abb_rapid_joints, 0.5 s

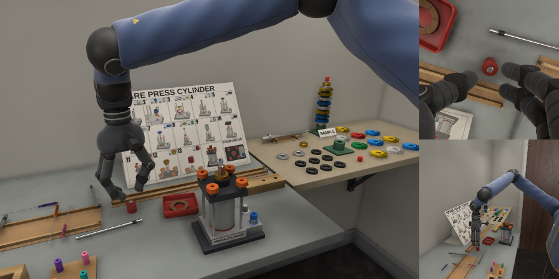R joints 128 -8 -113 85 -65 41 81, 698 270 869, -1 0 -100, -22 98 0, 27, tips 0 -26 177, 15 24 178, -15 24 178. Torso joints 385. Base. Camera 56 308 1234, 86 -36 -36, -39 -92 -2
MoveAbsJ [128.2,-7.6,-112.9,84.5,-65.4,40.6,80.5], vmax, fine, tool0;
g_MoveTo 27.4;
Set_thumb [0.0,-25.7,176.7];
Set_index [15.2,24.2,177.9];
Set_middle [-15.2,24.1,177.5];
Set_torso [384.9];
Set_base [0.0,0.0,0.0];

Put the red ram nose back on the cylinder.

MoveAbsJ [127.7,-7.4,-112.7,85.0,-65.2,39.6,81.4], vmax, fine, tool0;
g_MoveTo 27.1;
Set_thumb [0.0,-25.7,176.8];
Set_index [15.2,24.1,177.8];
Set_middle [-15.2,23.4,177.5];
Set_base [0.2,0.0,0.0];
